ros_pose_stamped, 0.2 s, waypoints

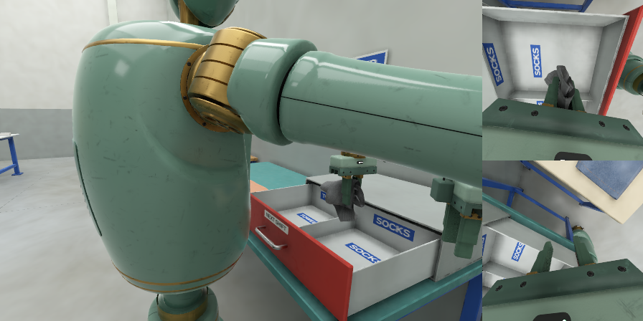R 430 -335 1037, 1 -1 -100, -72 -69 0, 40. L 440 -100 1033, -1 -5 -100, -98 19 0, 16. Base. Camera -78 -515 1265, 41 89 -21, 91 -42 1
right_pose: {position: {x: 0.4303, y: -0.3348, z: 1.0373}, orientation: {x: 0.920, y: -0.392, z: 0.006, w: 0.000}}
right_gripper: {position: 0.0405}
left_pose: {position: {x: 0.4396, y: -0.1005, z: 1.0330}, orientation: {x: 0.638, y: -0.770, z: 0.015, w: 0.020}}
left_gripper: {position: 0.0157}
base: {forward: 0.0000, left: 0.0000, turn_left: 0.000}

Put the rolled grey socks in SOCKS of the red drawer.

right_pose: {position: {x: 0.4303, y: -0.3346, z: 1.0374}, orientation: {x: 0.920, y: -0.392, z: 0.006, w: 0.000}}
left_pose: {position: {x: 0.4392, y: -0.1002, z: 1.0195}, orientation: {x: 0.641, y: -0.767, z: 0.017, w: 0.024}}
left_gripper: {position: 0.0097}
